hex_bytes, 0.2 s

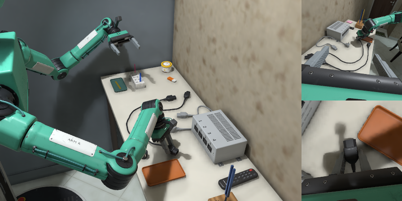R 78 941 930, 37 91 -21, -50 0 -87, 31. L -119 682 1379, 54 29 -79, -82 0 -57, 110. Camera 975, 0 59 81, 100 1 0

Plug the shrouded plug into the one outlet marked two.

8617A978A89D8006BACE6800800800800800800000
